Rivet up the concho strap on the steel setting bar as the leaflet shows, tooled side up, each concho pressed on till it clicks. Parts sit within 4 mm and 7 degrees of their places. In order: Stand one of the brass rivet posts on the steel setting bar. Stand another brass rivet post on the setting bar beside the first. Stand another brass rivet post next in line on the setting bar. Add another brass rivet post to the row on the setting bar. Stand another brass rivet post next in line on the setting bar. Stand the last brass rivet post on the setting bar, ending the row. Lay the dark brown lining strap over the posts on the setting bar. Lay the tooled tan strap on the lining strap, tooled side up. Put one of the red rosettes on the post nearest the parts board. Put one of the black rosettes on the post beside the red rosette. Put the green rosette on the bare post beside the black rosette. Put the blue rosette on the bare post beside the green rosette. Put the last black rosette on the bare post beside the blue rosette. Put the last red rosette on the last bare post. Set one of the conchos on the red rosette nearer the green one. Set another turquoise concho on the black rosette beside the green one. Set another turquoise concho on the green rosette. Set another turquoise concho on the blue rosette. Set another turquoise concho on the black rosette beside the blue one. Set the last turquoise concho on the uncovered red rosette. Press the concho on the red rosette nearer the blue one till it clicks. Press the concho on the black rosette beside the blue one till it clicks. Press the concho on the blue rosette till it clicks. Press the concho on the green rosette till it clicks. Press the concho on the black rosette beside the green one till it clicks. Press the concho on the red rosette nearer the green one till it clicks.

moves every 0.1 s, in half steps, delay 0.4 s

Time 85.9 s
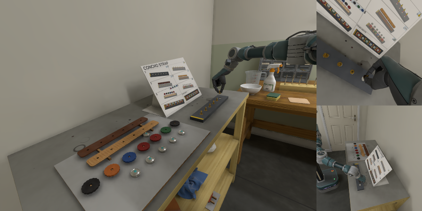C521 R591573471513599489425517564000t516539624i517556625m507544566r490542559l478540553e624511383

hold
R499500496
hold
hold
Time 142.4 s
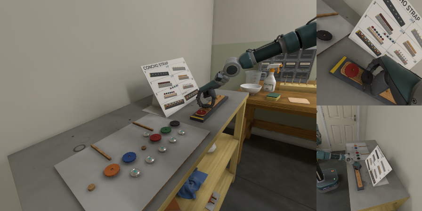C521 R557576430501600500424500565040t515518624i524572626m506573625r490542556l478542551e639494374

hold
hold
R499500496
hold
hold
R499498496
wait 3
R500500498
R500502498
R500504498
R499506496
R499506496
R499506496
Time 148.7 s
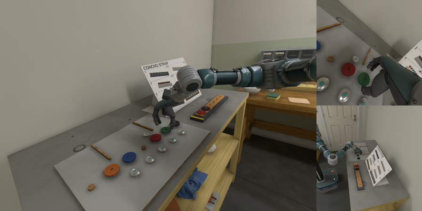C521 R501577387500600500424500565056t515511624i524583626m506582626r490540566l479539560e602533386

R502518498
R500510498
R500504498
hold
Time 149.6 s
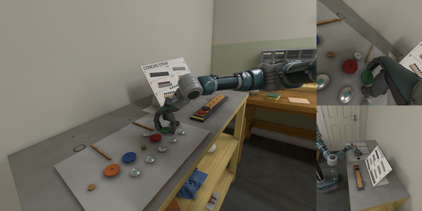C521 R502583387499600501424499565057t515511624i524583626m506582626r490540566l479539560e603535385

Rt500504500i500495500m500495500
Rt500504500i500494500m500494500
Rt500499500i500497500m500500499
Rt500504500m500498499l500500499
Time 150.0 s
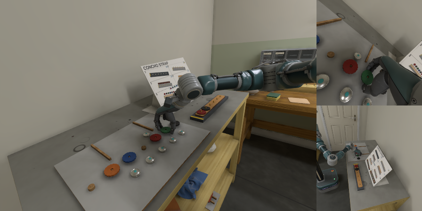C521 R502583387499600501424499565046t515516624i524577626m506577626r490540566l479539560e603535385

Rt501510499i499497499m500496499r500500497l500500498
Rt501514498i499496499m500494499l501500497
Rt501512498i499495499r500500497
Rt501513498i499493499m500493498r500500497l501501497
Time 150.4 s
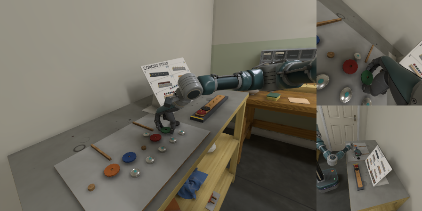C521 R502583387499600501424499565042t515516624i524573626m506573625r490540566l479539560e603535385

R502496498t501512498r500500497
R502490498r500500497l500500498
R500482498r500500497l500500498
R500474498
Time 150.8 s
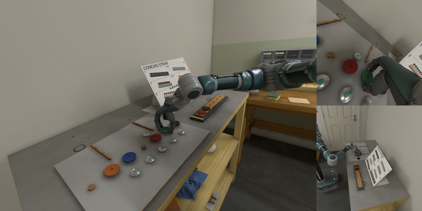C521 R502583387499600501424499565040t515518624i524573625m506573625r490540563l479539557e603535385

R502466498r500501497l500501498
R515456508
R529452520
R554462543t500512498r499501499l500501499
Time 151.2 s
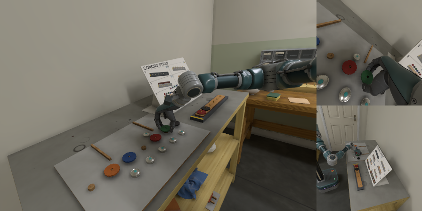C521 R502580387499600501424499565040t515518624i524573626m506573625r490540559l479540554e603534385

R575480561500500498500
R584490569
R584496569r500502499
R584500569498500500500
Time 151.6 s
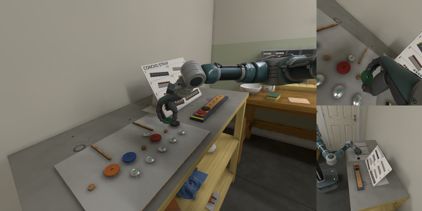C521 R506572390499600501424499565040t515518624i524573626m506573625r490541557l479540552e606530386

R586500569
R586500571
R584500571
R584500571500502498500
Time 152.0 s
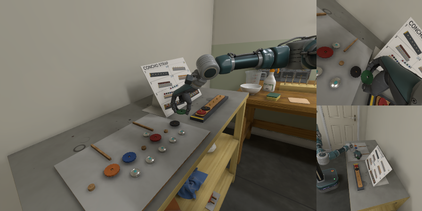C521 R523570405500600501424499565040t515518624i524573626m506573625r490543556l478541551e623516384

R584500569e527462478
R584500569e524474481
R582502568
R572510557
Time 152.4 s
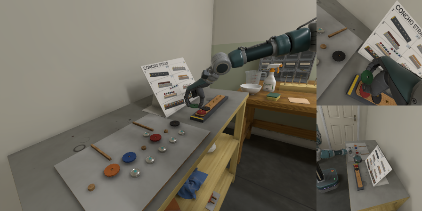C521 R541570420500600500423500564040t515518624i524573626m506573625r490543556l478541551e634500378

R554516543
R534520528
R518522514
R506520503
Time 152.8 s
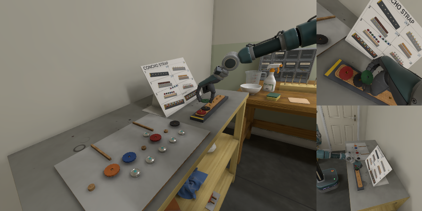C521 R558571435501600500424501565040t515518624i524573626m506573625r490543556l478541551e639494374

R502514498
R499506496
R499502496
hold
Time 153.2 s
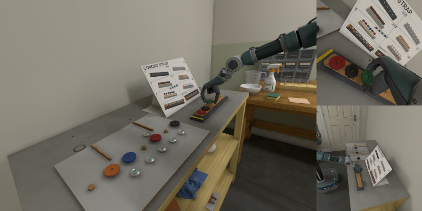C521 R565575441501600500424501565040t515518624i524573626m506573625r490543556l478541551e640494374

hold
hold
hold
R500500498
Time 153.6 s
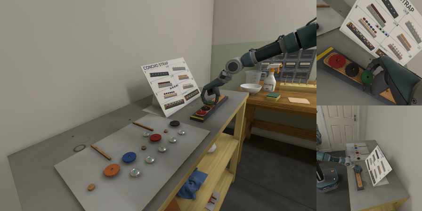C521 R565577441501600500424501565040t515518624i524573626m506573625r490543556l478541551e639495374

R500502498
R500504498
R500506498
R501506496
R501506496
hold
R500502498
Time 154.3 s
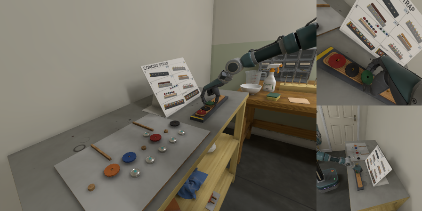C521 R565577441501600500424501565040t515518624i524573626m506573625r490543556l478541551e639495374

hold
hold
hold
Rt500506499i500497499m500497499
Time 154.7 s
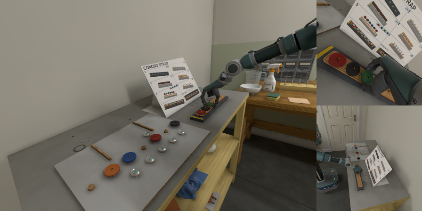C521 R565579441501600500424501565040t515518624i524573626m506573625r490543556l478541551e639495374

R499500496t500501500i500500501m500499500
Rt500499500i500501500m500501500
Rt500499500i500502500m500502500
Rt500498500i500502499m500502500
Rt500498500i500503500m500503500
Rt500494500i500508500m500508500r500498504l500500502
